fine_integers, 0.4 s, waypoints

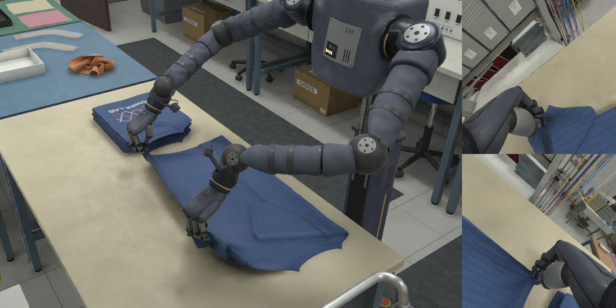R 589 -389 880, 0 0 -100, 100 0 0, 0, tips 13 41 124, 21 52 126, 5 51 127, -12 47 121, -28 49 109. L 662 97 908, 0 0 -100, -100 0 0, 0, tips 15 -38 125, 22 -51 126, 2 -47 124, -13 -47 122, -28 -49 109. Base. Camera 1155 974 1783, -47 -70 -54, -83 56 0
58935,-38902,88026,-22166,-22197,-24,0,1306,4096,12445,2127,5243,12613,455,5072,12658,-1239,4719,12142,-2791,4897,10935,66194,9699,90822,22258,-22166,-29,0,1538,-3845,12450,2191,-5129,12599,242,-4707,12361,-1265,-4655,12169,-2795,-4874,10916,0,0,0

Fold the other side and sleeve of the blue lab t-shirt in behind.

60553,-38904,84308,-22196,-22209,-34,0,2101,8272,9944,1903,2842,11397,508,3578,11806,-1238,4734,12139,-2779,4947,10933,68364,9673,85255,22294,-22184,33,0,2073,-7909,10112,1784,-2470,11271,470,-3903,11884,-1265,-4654,12171,-2788,-4871,10916,-2,0,-1
